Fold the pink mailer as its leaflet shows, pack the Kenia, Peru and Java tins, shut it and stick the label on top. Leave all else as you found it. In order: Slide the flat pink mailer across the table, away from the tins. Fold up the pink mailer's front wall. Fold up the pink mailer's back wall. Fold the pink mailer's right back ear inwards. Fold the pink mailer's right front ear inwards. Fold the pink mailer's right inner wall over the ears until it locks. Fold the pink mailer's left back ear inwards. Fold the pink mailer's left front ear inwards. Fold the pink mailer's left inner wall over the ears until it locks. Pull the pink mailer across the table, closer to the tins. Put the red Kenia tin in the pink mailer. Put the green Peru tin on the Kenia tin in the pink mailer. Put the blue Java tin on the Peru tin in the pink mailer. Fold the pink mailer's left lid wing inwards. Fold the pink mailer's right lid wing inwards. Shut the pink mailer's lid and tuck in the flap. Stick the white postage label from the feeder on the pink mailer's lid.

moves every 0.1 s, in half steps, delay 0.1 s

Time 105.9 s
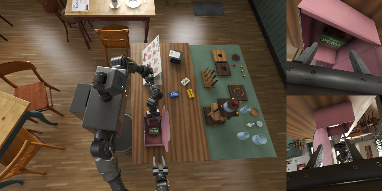C568 R540823255496550587400500495056e488755184 L535841328515582444596502529082e516792426

L537486611491446491500
L551494611495446491500e413478584
L561502612497446492500e429480563
L571510609501446492500e443486543
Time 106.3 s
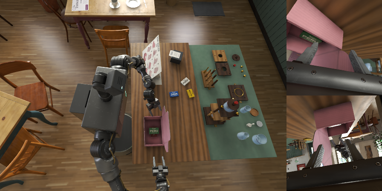C568 R540823254496550587400500495056e488755184 L543838350539577450579499561082e497788447

L576516602503446494500e460494523
L580518598507448495500
L584520597508448497500
L583520593508450497500
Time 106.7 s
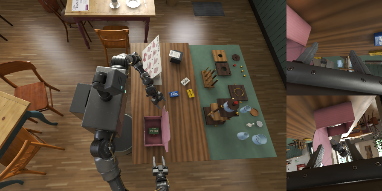C568 R540823255496550587400500495056e488755184 L558841370557577470552495585082e489786453

L581520591506448499500
L579518592504448502500
L574514586501448506500
L568512581497450508500
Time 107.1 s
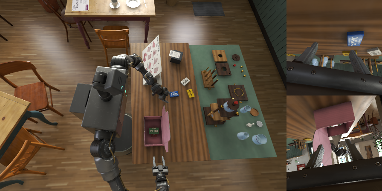C568 R540823255496550587400500495056e488755184 L575845388563578494520492598082e490788450

L556512570493454509500
L543512559489458511500
L527508541489470509500
L512504521493484505500
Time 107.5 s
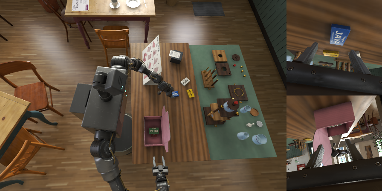C568 R540823255496550587400500495056e488755184 L586847401556582508489498599082e493792444

hold
hold
L508534501502500500496
L517568504e522494497
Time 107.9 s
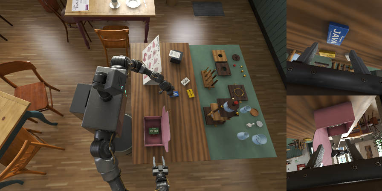C568 R540823255496550587400500495056e488755184 L586848403555583508485500599082e493794441

L519578506e523496491
L517560506500500500467
L510540503
L506522499
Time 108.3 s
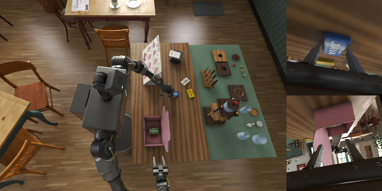C568 R540823255496550587400500495056e488755184 L590862404555583509485500599057e497794439

L500512500
hold
hold
L500506500
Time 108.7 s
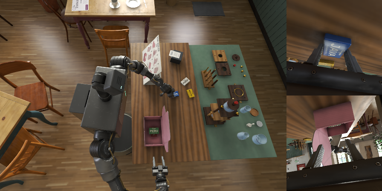C568 R540823254496550587400501495056e488755184 L591862404556583509485500599055e497794438

L500468500
L500430500
L502432502
L498468500
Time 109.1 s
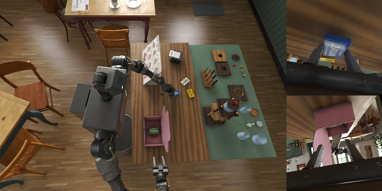C568 R540823255496550587400500495056e488755184 L591854404555583509485500599055e497793439

hold
hold
hold
hold
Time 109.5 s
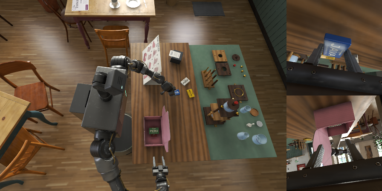C568 R540823255496550587400500495056e488755184 L591852404555583509485500599055e496793440

L474484467497520494500
L448470434497540490500e472486535
L428464418497548490500e465482544
L421466425495548494500
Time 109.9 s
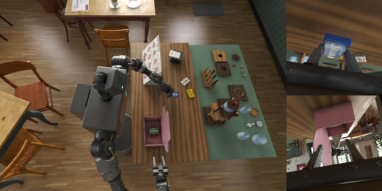C568 R540823255496550587400500495056e488755184 L584849395559581498502501600055e493792443

L412472432494548497500
L407478440494546497500
L401484443494546497500
L399486445494548499500
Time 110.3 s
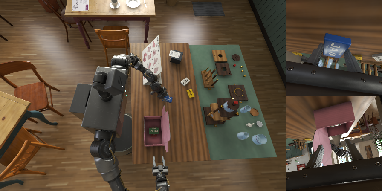C568 R540823255496550587400500495056e488755184 L564843381556578473538504593055e483787453

L401488443496548498500
L406490436496548498500
L416490421496550500500
L431488409498550500500
